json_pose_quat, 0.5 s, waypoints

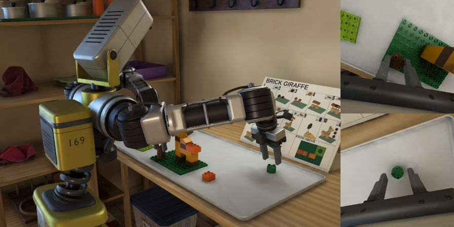R 558 -221 55, 24 -1 -97, -1 -100 0, 46. L 307 103 56, 24 8 -97, 31 -95 0, 30. Base. Camera -346 -1005 549, 52 81 -27, 84 -54 -3
{"right": {"position": [0.558, -0.221, 0.055], "rotation": [0.003, 0.993, -0.003, 0.122], "gripper": 0.046}, "left": {"position": [0.307, 0.103, 0.056], "rotation": [0.019, -0.979, -0.158, -0.124], "gripper": 0.030}, "base": [0.000, 0.000, 0.000]}

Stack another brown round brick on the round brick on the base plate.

{"left": {"position": [0.307, 0.103, 0.046], "gripper": 0.000}}
